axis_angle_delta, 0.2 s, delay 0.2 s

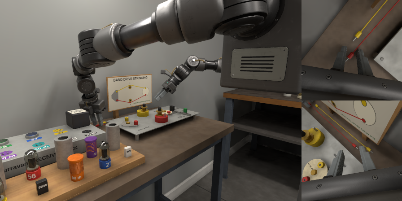R 650 -106 93, 41 58 -71, 82 -58 0, 36. L 692 257 17, 15 -29 -95, -88 -47 0, 25. Base. Camera -110 659 309, 71 -67 -21, -68 -73 0

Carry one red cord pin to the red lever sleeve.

right position: 0.0 0.0 0.0
left position: 0.0 0.0 -0.3; rotation: 0.56 -0.81 0.18 0.1; gripper: 0.0
base: 0.0 0.0 0.0
